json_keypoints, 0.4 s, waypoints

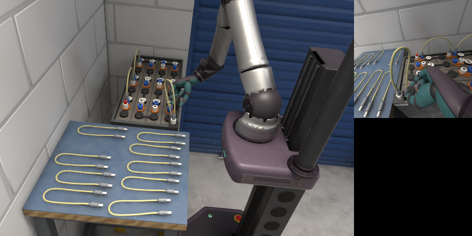R 320 -262 83, 16 65 -74, 95 -29 -5, 11, tips 15 28 124, 15 66 126, 6 43 74, -10 40 66, -21 39 59. Base. Camera 331 764 792, -1 -79 -61, -99 -5 9
{"arm": {"points": [300.8, -340.0, 171.8, 305.2, -257.0, 84.0, 334.7, -266.0, 82.3], "thumb": [14.8, 28.4, 123.9], "index": [15.2, 65.5, 125.8], "middle": [5.8, 43.1, 74.0], "ring": [-9.6, 40.5, 66.0], "little": [-21.5, 39.3, 59.3]}, "base": [0.0, 0.0, 0.000]}

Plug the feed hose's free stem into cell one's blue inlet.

{"arm": {"points": [372.4, -340.8, 159.5, 332.2, -270.4, 69.8, 362.3, -266.0, 65.0], "thumb": [14.1, 27.8, 124.0], "index": [14.9, 65.4, 125.0], "middle": [5.7, 43.2, 74.3], "ring": [-9.6, 39.8, 65.8], "little": [-21.3, 39.4, 59.4]}}
